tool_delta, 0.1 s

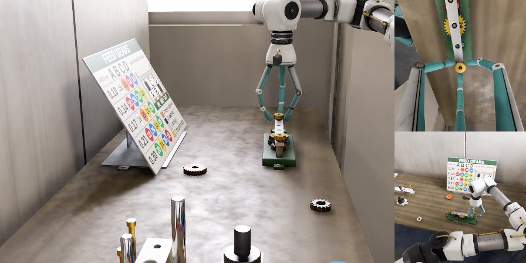R 226 355 1366, 0 100 0, -69 0 72, 37, tips 0 -24 199, 22 13 200, -22 13 200. Base. Camera 1324, 0 28 96, 100 1 0

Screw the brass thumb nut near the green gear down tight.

R500500500500500428501t500500500i501500500m501500500 B500500500
